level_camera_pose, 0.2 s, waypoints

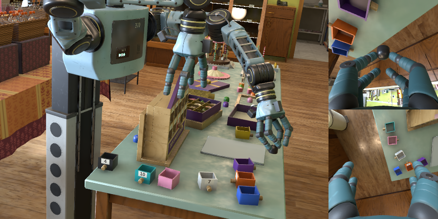R 78 267 994, 0 100 0, 49 0 87, 112, tips 19 -66 131, 19 66 131, -19 66 131, -19 -66 131. L 382 465 1152, 27 85 -46, 86 0 51, 20, tips 19 18 130, 19 -18 131, -19 -13 129, -19 13 129. Base. Camera 582, 3 32 95, 100 -9 0
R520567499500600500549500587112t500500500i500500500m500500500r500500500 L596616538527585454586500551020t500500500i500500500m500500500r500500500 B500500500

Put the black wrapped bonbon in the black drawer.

L596614538527585455586499551005t500496499i500506498
